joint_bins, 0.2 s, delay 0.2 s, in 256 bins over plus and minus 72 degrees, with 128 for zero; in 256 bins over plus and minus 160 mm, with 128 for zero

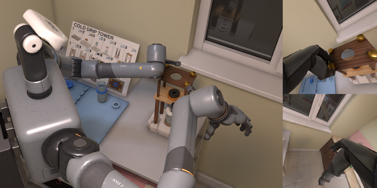R joints 79 94 -65 133 75 -69 64, 542 -224 1396, 0 0 -100, 100 0 0, 96, tips 17 -13 122, 29 106 123, 6 107 125, -18 107 121. L joints 25 35 -28 99 5 -104 86, 595 306 1160, 0 0 -100, -52 -86 0, 19, tips 17 -28 123, 25 -66 125, 6 -61 125, -13 -40 66. Torso joints 927. Base. Camera -14 -780 2315, 30 62 -72, 91 -40 3

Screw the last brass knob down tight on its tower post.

128 128 128 128 128 128 128 255 128 128 128 128 128 128 128 128 128 128 128 128 121 139 133 135 147 153 95 4 128 124 127 128 129 127 128 129 128 128 128 127 128 128 128 128
